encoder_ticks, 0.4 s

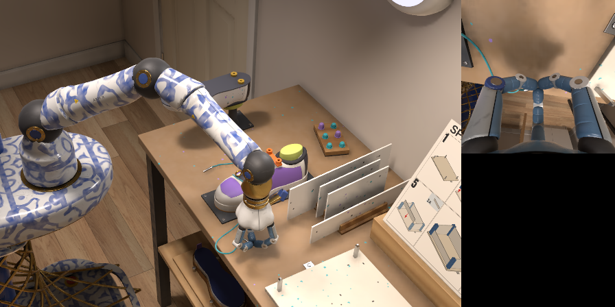R joints 30 56 -37 68 32 66 37, 440 -443 39, -1 0 -100, -24 -97 0, 4, tips 0 -10 131, 9 4 133, -9 5 132. Torso joints 468. Base. Camera -128 -1460 1313, 34 69 -65, 90 -43 2
2387,2682,1627,2824,2417,2802,2468,4,0,-10,131,9,4,133,-9,5,132,468,0,0,2048

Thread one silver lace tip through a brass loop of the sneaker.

2442,2772,1646,2697,2433,2820,2484,0,0,-5,128,1,0,127,0,0,126,468,0,0,2048
